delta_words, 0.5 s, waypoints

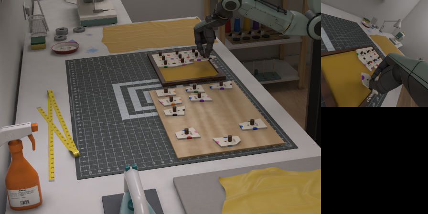R 141 721 1961, 0 100 -1, -59 0 81, 0, tips 20 44 148, 22 70 150, 8 54 76, -14 52 67. Base. Camera 795, -2 44 90, 100 5 0

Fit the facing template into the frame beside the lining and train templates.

R left 13 down 6 away 59 tipaway 1 cw 32 tipright 1t502510497i501490497m500500500r500500500 B500500500
